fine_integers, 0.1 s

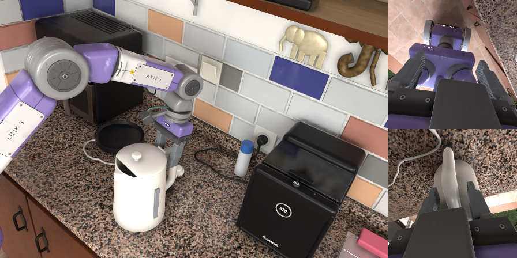R 256 -595 165, -11 14 -98, -81 -59 0, 51. L 296 -23 382, 0 0 -100, 0 -100 0, 94. Camera -418 -503 756, 79 -18 -58, -14 -98 12
25646,-59451,16522,-27217,13856,2446,5116,29632,-2284,38180,31414,13,-1,9400

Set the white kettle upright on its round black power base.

25368,-59074,14723,-27158,13974,2422,4516,29638,-2290,38179,31415,13,0,9400
